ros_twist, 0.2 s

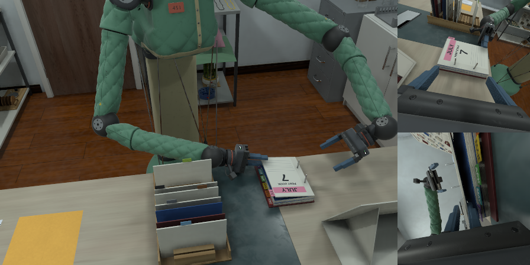R 712 95 59, 34 93 -15, -4 -15 -99, 18. L 857 283 127, -23 -81 -54, -96 27 0, 110. Base. Camera 1575 -504 1012, -74 28 -62, 38 92 -3

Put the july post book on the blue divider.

right_twist: {linear: {x: -0.004, y: -0.005, z: 0.001}, angular: {x: 0.00, y: 0.00, z: 0.00}}
right_gripper: {position: 0.019}
left_twist: {linear: {x: 0.000, y: 0.000, z: 0.000}, angular: {x: 0.00, y: 0.00, z: 0.00}}
left_gripper: {position: 0.110}
cmd_vel: {linear: {x: 0.000, y: 0.000}, angular: {z: 0.00}}
